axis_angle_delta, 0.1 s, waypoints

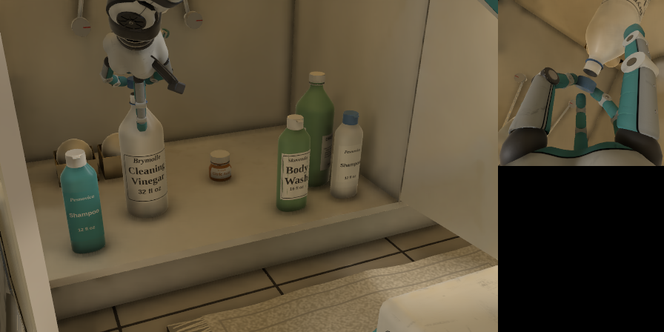R 817 283 404, 76 -11 -64, 34 91 24, 28, tips 0 -22 146, 93 -30 144, 14 20 147, -11 15 144, -98 -32 141. Camera -116 456 657, 83 -36 -42, -39 -92 1

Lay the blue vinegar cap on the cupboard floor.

position: -2.8 -1.4 -0.1; rotation: 0.18 -0.02 -0.98 0.1; gripper: 1.4; thumb: 0.0 0.5 -0.2; index: 0.0 0.0 0.0; middle: -0.3 -0.7 -0.3; ring: 0.0 0.0 0.0; little: -0.2 -0.1 -0.2
